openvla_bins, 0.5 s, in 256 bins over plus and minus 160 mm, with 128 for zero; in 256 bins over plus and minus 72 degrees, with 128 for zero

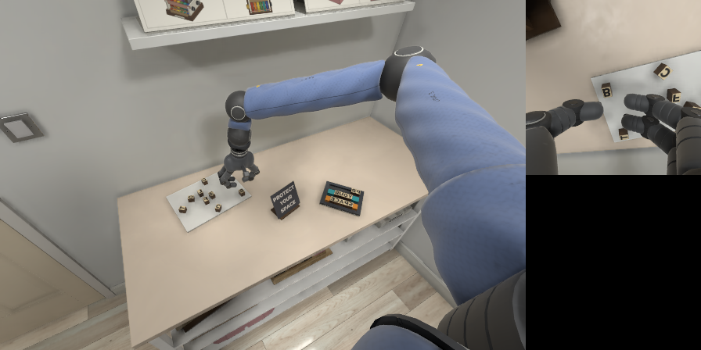R -97 28 968, -8 60 79, -94 21 -26, 24, tips 0 -24 159, 15 23 160, -15 22 160. Camera 810, 0 -71 -70

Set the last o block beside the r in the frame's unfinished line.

35 149 142 130 141 139 41 128 128 128 128 128 128 128 128 128
